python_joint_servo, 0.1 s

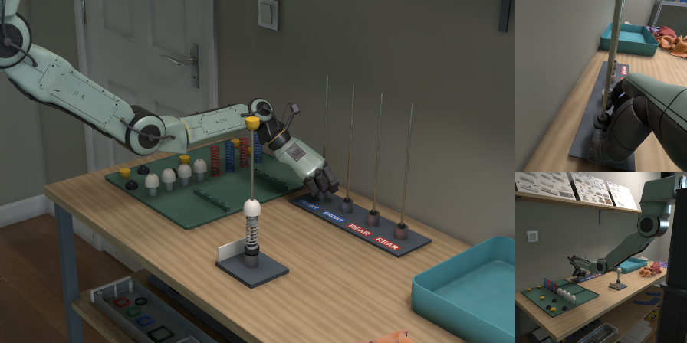R joints -6 43 48 -41 -69 111, 862 -43 45, 50 4 -86, 5 -100 -2, 26, tips 22 25 129, 22 88 131, 8 52 89, -13 48 79. Torso joints 644. Base. Camera -289 -1628 947, 47 79 -40, 86 -51 1
arm.servo_j([-0.108, 0.754, 0.832, -0.715, -1.205, 1.942])
arm.gripper.move(0.026)
arm.move_thumb(0.022, 0.025, 0.129)
arm.move_index(0.022, 0.088, 0.131)
arm.move_middle(0.008, 0.052, 0.089)
arm.move_ring(-0.013, 0.048, 0.079)
torso.move(0.644)
base.move(0.000, 0.000, 0.000)

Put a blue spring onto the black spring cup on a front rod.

arm.servo_j([-0.107, 0.729, 0.880, -0.709, -1.222, 1.925])
arm.gripper.move(0.024)
arm.move_thumb(0.022, 0.027, 0.129)
arm.move_index(0.022, 0.086, 0.131)
arm.move_middle(0.008, 0.053, 0.089)
arm.move_ring(-0.013, 0.048, 0.080)
